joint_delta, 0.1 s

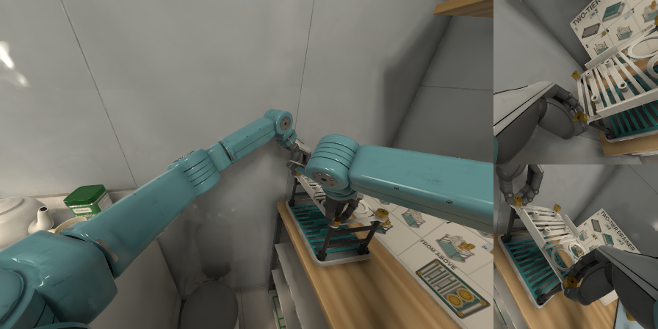R joints 117 -1 -97 82 70 -98 109, 559 28 186, 0 0 -100, 87 -48 0, 16, tips 14 30 124, 24 62 125, 6 61 125. L joints 96 22 -58 51 68 -71 -4, 729 184 185, 0 0 -100, -88 47 0, 16, tips 17 -31 124, 24 -62 125, 6 -61 125. Torso joints 208. Base. Head 34 29. Camera 186 51 507, 73 48 -49, 55 -83 0

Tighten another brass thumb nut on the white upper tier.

R496477502463511466541485t504516495i498491497m499493498 L504491511469528495427486t498483494i499509497m500508496 B500500500
